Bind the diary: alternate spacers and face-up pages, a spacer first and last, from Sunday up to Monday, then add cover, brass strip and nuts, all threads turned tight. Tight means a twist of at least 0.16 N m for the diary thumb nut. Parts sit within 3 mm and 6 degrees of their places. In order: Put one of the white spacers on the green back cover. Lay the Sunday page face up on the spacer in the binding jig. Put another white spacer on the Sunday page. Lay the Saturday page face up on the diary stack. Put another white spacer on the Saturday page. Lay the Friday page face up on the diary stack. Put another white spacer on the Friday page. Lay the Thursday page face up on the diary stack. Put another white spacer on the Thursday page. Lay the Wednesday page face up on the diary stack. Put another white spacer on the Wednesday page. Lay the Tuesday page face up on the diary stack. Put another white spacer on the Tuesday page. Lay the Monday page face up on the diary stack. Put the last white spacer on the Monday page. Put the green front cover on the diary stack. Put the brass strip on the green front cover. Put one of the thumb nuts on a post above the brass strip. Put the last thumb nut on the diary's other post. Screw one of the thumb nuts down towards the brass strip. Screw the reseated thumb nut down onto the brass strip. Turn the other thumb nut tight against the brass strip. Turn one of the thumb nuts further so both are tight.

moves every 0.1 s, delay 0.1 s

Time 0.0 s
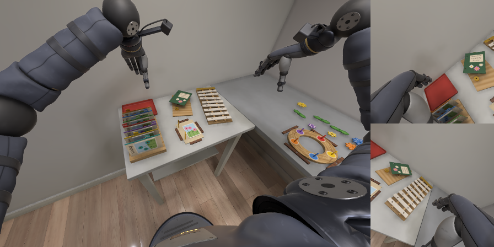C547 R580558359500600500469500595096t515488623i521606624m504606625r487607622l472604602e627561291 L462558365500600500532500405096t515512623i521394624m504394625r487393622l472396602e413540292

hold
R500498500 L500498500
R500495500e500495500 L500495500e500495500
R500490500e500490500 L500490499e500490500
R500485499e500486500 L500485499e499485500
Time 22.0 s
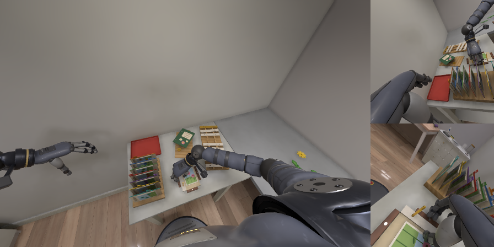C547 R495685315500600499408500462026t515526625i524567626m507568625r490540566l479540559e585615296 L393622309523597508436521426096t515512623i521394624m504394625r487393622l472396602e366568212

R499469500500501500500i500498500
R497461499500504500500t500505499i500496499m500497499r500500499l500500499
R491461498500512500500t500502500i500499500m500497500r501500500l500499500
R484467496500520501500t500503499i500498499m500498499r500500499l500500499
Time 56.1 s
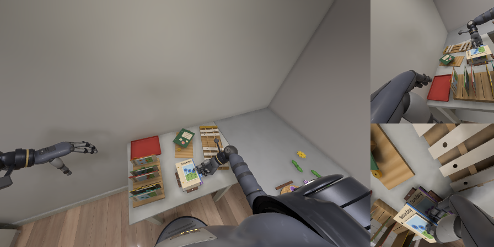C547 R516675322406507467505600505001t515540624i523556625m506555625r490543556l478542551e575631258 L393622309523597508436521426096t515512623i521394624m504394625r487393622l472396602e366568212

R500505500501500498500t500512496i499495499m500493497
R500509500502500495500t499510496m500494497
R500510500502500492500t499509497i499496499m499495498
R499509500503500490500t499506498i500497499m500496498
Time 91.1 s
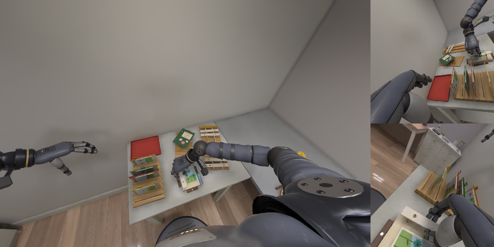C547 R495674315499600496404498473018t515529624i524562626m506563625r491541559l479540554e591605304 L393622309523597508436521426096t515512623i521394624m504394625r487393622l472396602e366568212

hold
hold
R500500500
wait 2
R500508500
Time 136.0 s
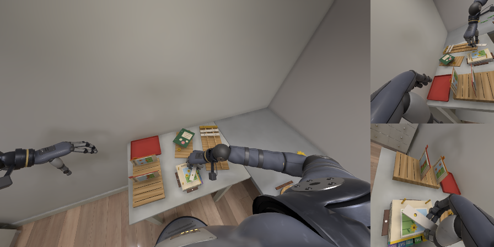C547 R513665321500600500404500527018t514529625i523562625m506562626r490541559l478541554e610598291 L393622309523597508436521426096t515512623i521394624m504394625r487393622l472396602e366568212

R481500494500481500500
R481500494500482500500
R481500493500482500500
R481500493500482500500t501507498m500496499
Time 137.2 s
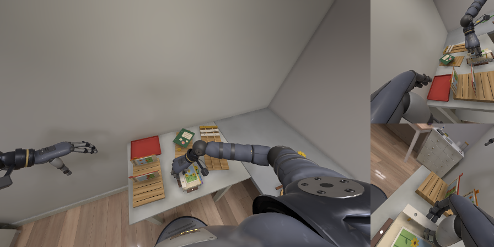C547 R495672314500600500405500468018t515529624i523562625m507562626r490541559l478541554e591605304 L393622309523597508436521426096t515512623i521394624m504394625r487393622l472396602e366568212

hold
hold
R500501500502499501500
R500503500504499502500
R500505500503499502500
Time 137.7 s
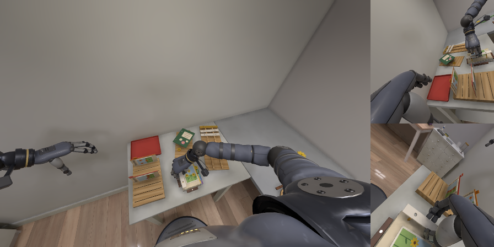C547 R495672314499600502405500467018t515529624i523562625m507562626r490541559l478541554e591605304 L393622309523597508436521426096t515512623i521394624m504394625r487393622l472396602e366568212

R500505500
R500503500501500500500
R500501500
hold
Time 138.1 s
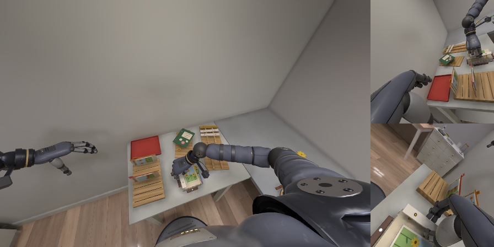C547 R495674314498600504406499467018t515529624i523562625m507562626r490541559l478541554e592606303 L393622309523597508436521426096t515512623i521394624m504394625r487393622l472396602e366568212

hold
R500505500
R500510500
R500512499
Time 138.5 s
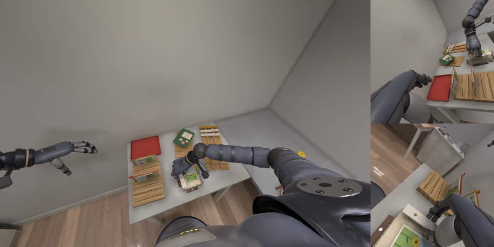C547 R495675315498600505406499467018t515529624i523562625m507562626r490541559l478541554e591606303 L393622309523597508436521426096t515512623i521394624m504394625r487393622l472396602e366568212

R500510499t501505499i500498500
R500506499t500502500i500499500m500499500
Rt500499500i500501500m500501500
Rt500498500i500502500m500502500
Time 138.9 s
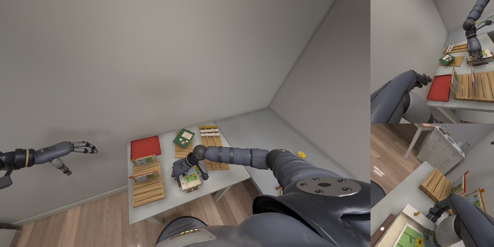C547 R495679314498600504406499467019t515529625i524563626m507562626r490541559l478541554e590607302 L393622309523597508436521426096t515512623i521394624m504394625r487393622l472396602e366568212

Rt500497500i500504500m500504500
Rt500496500i500504500m500505500
Rt500498500i500503500m500505500r500500502l500499502
Ri500502500r500499505l500499504
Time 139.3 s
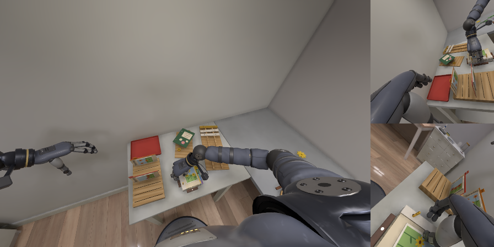C547 R495679314498600505406499467027t515525625i524567625m507567626r490541559l478541554e590607302 L393622309523597508436521426096t515512623i521394624m504394625r487393622l472396602e366568212

Rm500501499
Rr500499503l501499503
Rr500500502l500500501
Rl500500501
Rr500500501l500500501
hold
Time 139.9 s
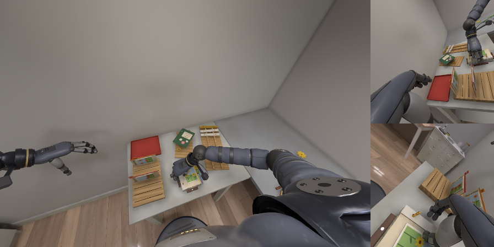C547 R495679314498600505406499467029t515525625i524568625m507569625r490540566l478539559e590607302 L393622309523597508436521426096t515512623i521394624m504394625r487393622l472396602e366568212

hold
R500491500t500506500i500495500m500495500
R499481501
R495472503500506500500t500506500i500494500m500495500
R489467505499512501500t500501500i500499500m500499500
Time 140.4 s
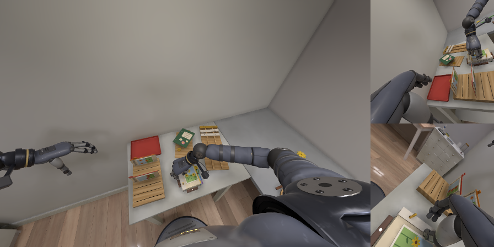C547 R495674315498600505405499468019t515530625i524564626m507564625r490540566l478539559e591606303 L393622309523597508436521426096t515512623i521394624m504394625r487393622l472396602e366568212

R482470508499518501500t501506498i500497499m499497499r500500499l501500499
R477477509499523501500t500502500i500498500m500497500r500500501l501500500
R474481509499525501500t500503499i500498500m500499500r500501500
R475481510499525501500t500504499i500498500m500499500r500501498l500500498
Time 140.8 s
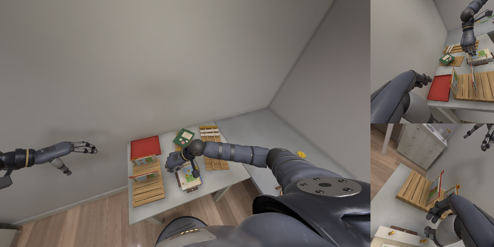C547 R486662318498600504400498496012t515534624i524561625m506561625r490540566l479539559e590607303 L393622309523597508436521426096t515512623i521394624m504394625r487393622l472396602e366568212

R475481510500526501500t500499500i500499500r499500500l500500501
R474483510500526501500i500501500m500499500r500500501l500500501
R473485510500525501500i500501500
R472488511500525501500
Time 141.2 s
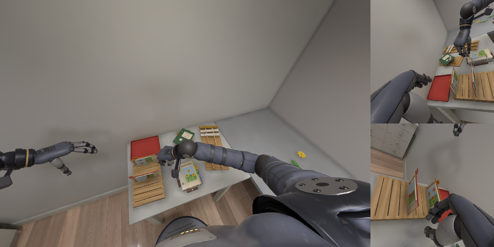C547 R475654322498600504406496533012t515534624i524560625m506561625r490540566l479539560e580615300 L393622309523597508436521426096t515512623i521394624m504394625r487393622l472396602e366568212

R470492511500525501500
R468494512500525501500
R467497512500525501500e453510492
R467499513501525501500
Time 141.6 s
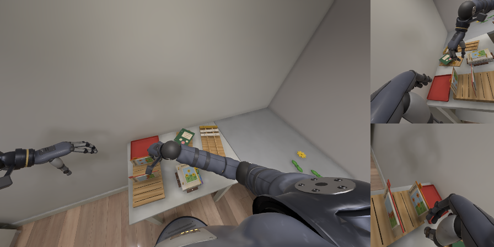C547 R462651328498600504424495565012t515533624i524560625m506560625r490541566l479539560e562622296 L393622309523597508436521426096t515512623i521394624m504394625r487393622l472396602e366568212

R466501513501525501500
R466501513501525501500
R467501512501524501500e451493495
R469502512501522501500e457486505
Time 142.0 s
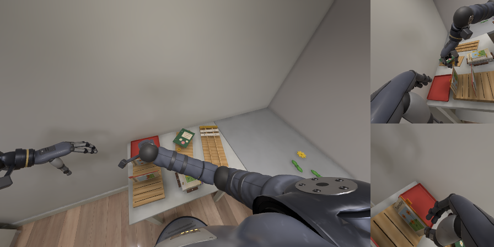C547 R448651333498600505454494588012t515533624i524560625m506560625r490541566l479539560e541624292 L393622309523597508436521426096t515512623i521394624m504394625r487393622l472396602e366568212

R478506509501516501500e472486510
R489510505501509501500e487490510
R497508502e496495506
hold
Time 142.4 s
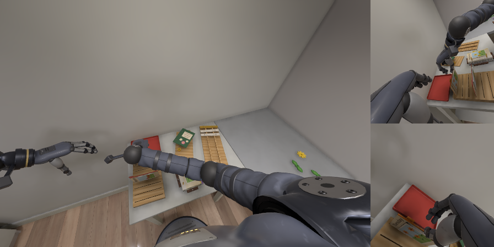C547 R440654336498600507473493596012t515533624i524560625m506560625r490541566l479539560e528618295 L393622309523597508436521426096t515512623i521394624m504394625r487393622l472396602e366568212

hold
hold
R501506496502500500500e504500502
R502512493504500501500e508499505
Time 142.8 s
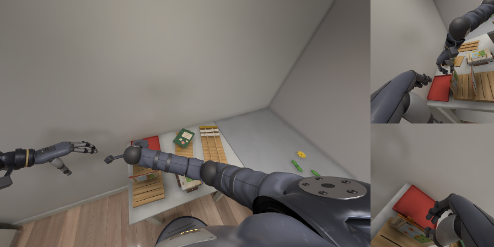C547 R440654336498600507473492596012t515533624i524560625m506560625r490541566l479539560e528618296 L393622309523597508436521426096t515512623i521394624m504394625r487393622l472396602e366568212

R503517495504500501500e508498507
R502519498e504496508
R501519500e502495509
R500517500e500494509
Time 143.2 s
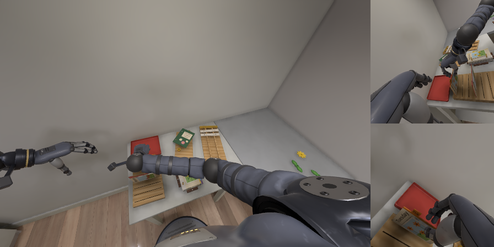C547 R441662335497599512473488595012t515533624i524560625m506560625r490541566l479539560e530617298 L393622309523597508436521426096t515512623i521394624m504394625r487393622l472396602e366569212

R500510501e500496505
Re500499502
hold
R500499499t500503500i500496500m500497500
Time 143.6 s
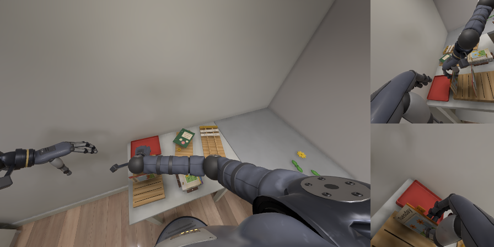C547 R441666335497599512473488595012t515533624i524560625m506560625r490541566l479539560e531615300 L393622309523597508436521426096t515512623i521394624m504394625r487393622l472396602e366568212

Rt500504500m500496500
Rt500504500i500495500m500496500
Rt500504500i500495500m500496500
Rt500504500i500495500m500496500
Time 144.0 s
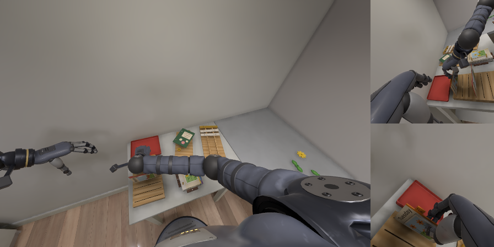C547 R441665335497599512473488595004t515537624i524556626m506556625r490541566l479539560e530615301 L393622309523597508436521426096t515512623i521394624m504394625r487393622l472396602e366568212

Rt500499500i500500499m500498500
Rt501507497i499497498m500498498r500500499l500500499
Rt501516494i498493497m499495497r500500497l500500497
Rt502521492i498490497m499492496
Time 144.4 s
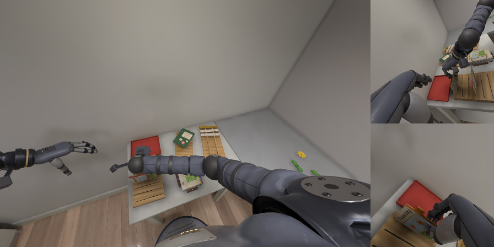C547 R441665335497599512473488595002t515537624i524554625m507555625r490541565l479539559e530615301 L393622309523597508436521426096t515512623i521394624m504394625r487393622l472396602e366568212

Rt502519493r500500497l501500497
Rr500500497
Ri497490496l501501498
Rr500500497l500500498
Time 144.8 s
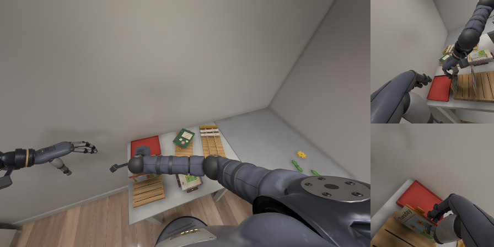C547 R441665335497599512473488595001t515539624i524554626m506554625r490540561l479539555e530615301 L393622309523597508436521426096t515512623i521394624m504394625r487393622l472396602e366568212

R500498500
R500491500r499500497l500500498
R502481500
R507468500500500502500
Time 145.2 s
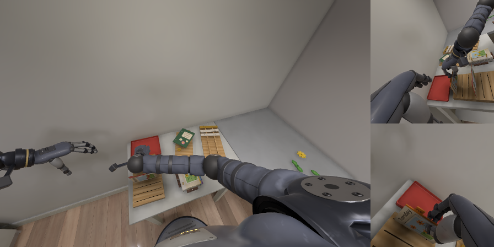C547 R441663335497599512473488595001t515539624i523554626m506554625r490540558l479540553e530615301 L393622309523597508436521426096t515512623i521394624m504394625r487393622l472396602e366568212

R513458501499500504500r500501499l500501499e518495513
R520453503498500506500e525494516
R525452504497500508500e529495514
R529456503496503509500t502518493r500501499l500501499e531498509
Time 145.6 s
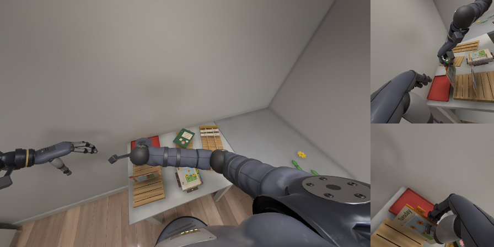C547 R447645335490599510473488596001t515539624i523554626m506554625r490541557l478541552e537614306 L393622309523597508436521426096t515512623i521394624m504394625r487393622l472396602e366568212

R532464501495507510500e529501503
R532480498494513510500e525508495
R531494495493518509500r500501499e520512488
R530502494492520509500
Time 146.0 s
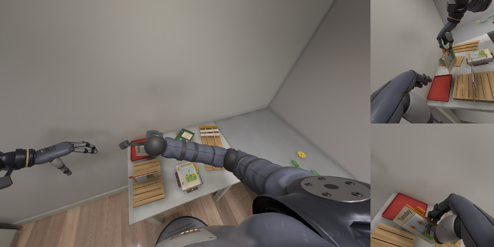C547 R459632335476597505488492599001t515539624i523554626m506554625r490542556l478542551e549614307 L393622309523597508436521426096t515512623i521394624m504394625r487393622l472396602e366568212

R529505494492521509500
R529506494491520508500
R528506494489519508500
R528508494488519507500
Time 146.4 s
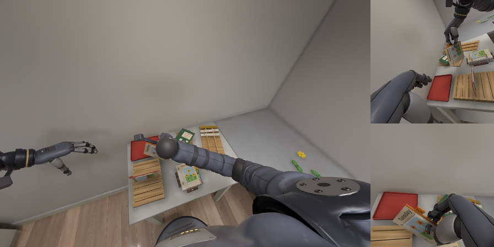C547 R472634332464593502518505598001t515539624i523554626m506554625r490543556l478542551e557620299 L393622309523597508436521426096t515512623i521394624m504394625r487393622l472396602e366569212

R527510494487518507500e514509482
R526510495486517507500
R526511495485516508500
R526512495484515508500
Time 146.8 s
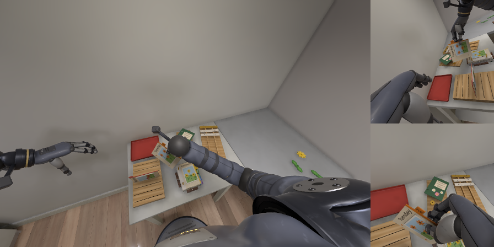C547 R483638330453588494541528587001t515539624i523554626m506554625r490543556l478542551e563625291 L393622309523597508436521426096t515512623i521394624m504394625r487393622l472396602e366568212

R525513495484515507500
R525514496484514508500
R525515496483513509500
R525516495483511510500
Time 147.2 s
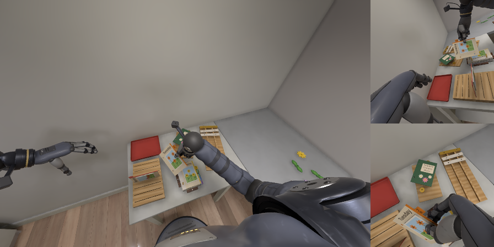C547 R493643327440579485553552566001t515539624i523554626m506554625r490543556l478542551e569628281 L393622309523597508436521426096t515512623i521394624m504394625r487393622l472396602e366568212

R524518495483510511500
R524519496483509513500e518501477
R523520496483507514500
R522521496483505515500
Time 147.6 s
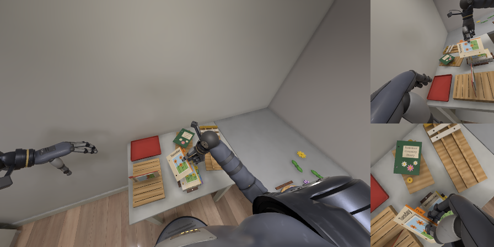C547 R503650325425562477549576542001t515539624i523554626m506554625r490543556l478542551e576629270 L393622309523597508436521426096t515512623i521394624m504394625r487393622l472396602e366568212

R521522496484504516500
R520522496485504517500
R520522496486503518500
R518522497486502517500
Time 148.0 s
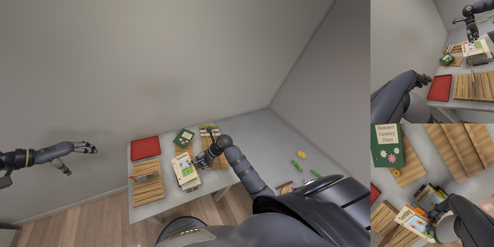C547 R511658323411535470530593519001t515539624i523554626m506554625r490543556l478542551e581629261 L393622309523597508436521426096t515512623i521394624m504394625r487393622l472396602e366568212

R516521497488502514500
R510520498492502509500
R504518498496501504500
R500511499
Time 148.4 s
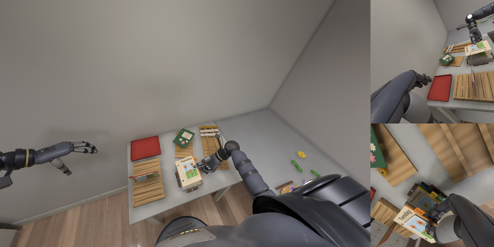C547 R517667322406514469513599504001t515539624i523554626m506554625r490543556l478542551e582629258 L393622309523597508436521426096t515512623i521394624m504394625r487393622l472396602e366568212

hold
hold
hold
R500504499
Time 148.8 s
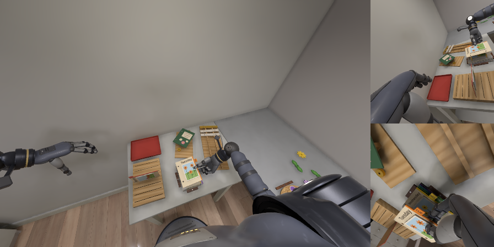C547 R517668322406513469513599504001t515539624i523554626m506554625r490543556l478542551e581630258 L393622309523597508436521426096t515512623i521394624m504394625r487393622l472396602e366568212

R500508499500501500500
R499509499
R499507500
hold
